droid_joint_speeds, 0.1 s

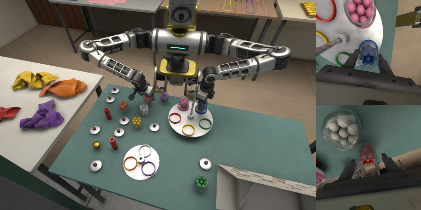R joints 100 50 -115 129 -75 71 -89, 261 -149 58, -33 12 -94, -34 -94 0, 76. L joints 112 51 -116 136 -87 75 146, 302 171 95, 0 1 -100, -90 43 0, 55. Torso joints 340. Base. Camera 967 53 832, -64 -13 -76, -18 98 -2

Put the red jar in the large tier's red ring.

[-0.06, -0.02, -0.03, -0.03, -0.07, -0.05, 0.00, 0.31, -0.05, -0.01, -0.03, 0.00, -0.07, -0.03, 0.02, 0.55, 0.000, 0.000, 0.000, 0.00]
